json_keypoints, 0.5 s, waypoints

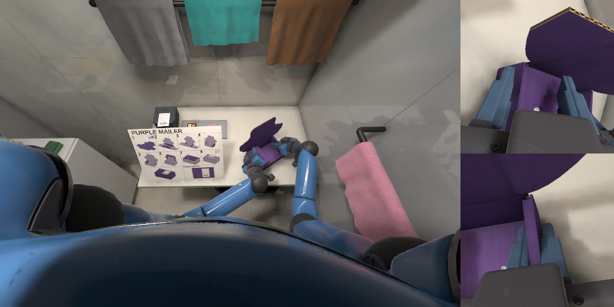R 599 -159 26, 50 46 -74, 68 -73 1, 13. L 488 -30 80, 82 13 -55, 52 -58 63, 50. Base. Camera 93 11 801, 47 7 -88, 15 -99 0
{"right": {"points": [538.7, -214.0, 114.6, 587.4, -147.0, 26.1, 609.8, -171.2, 26.3]}, "left": {"points": [389.2, -45.8, 145.9, 506.0, -50.3, 101.8, 470.1, -10.2, 57.6]}, "base": [0.0, 0.0, 0.000]}

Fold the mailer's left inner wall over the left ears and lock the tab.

{"right": {"points": [538.2, -214.8, 111.9, 590.1, -150.4, 24.1, 606.3, -167.7, 24.2]}, "left": {"points": [427.2, -89.2, 140.1, 522.4, -67.9, 62.1, 476.7, -16.6, 51.3]}, "base": [0.1, -0.1, 0.000]}
